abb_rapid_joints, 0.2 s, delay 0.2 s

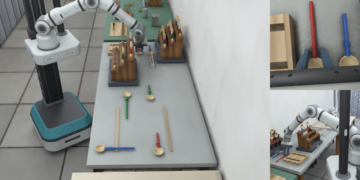R joints -55 57 72 26 56 69, 374 585 867, -32 18 -93, 50 87 0, 30. Torso joints 517. Base. Camera 2025 -464 1969, -68 42 -60, 52 85 0
MoveAbsJ [-54.8,56.6,72.1,25.8,56.4,69.3], vmax, fine, tool0;
g_MoveTo 29.7;
Set_torso [517.3];
Set_base [0.0,0.0,0.0];

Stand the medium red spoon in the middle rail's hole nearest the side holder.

MoveAbsJ [-54.8,56.4,72.2,25.9,56.2,69.7], vmax, fine, tool0;
g_MoveTo 0.0;
